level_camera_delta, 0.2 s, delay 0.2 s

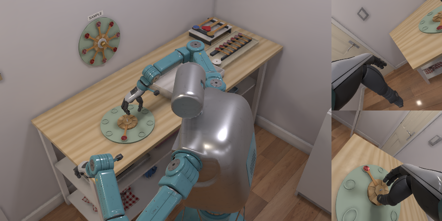R -185 1217 1297, -1 100 0, -95 0 -30, 39, tips 15 20 124, 24 74 125, 6 73 125. L -314 1149 825, 0 100 0, 83 0 -56, 96, tips 15 12 123, 21 -106 124, 4 -106 125. Base. Camera 2120, -1 68 73, 100 2 0

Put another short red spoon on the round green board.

R500500501500500500493t500503500i500496501m500497501 L500500501 B503455454
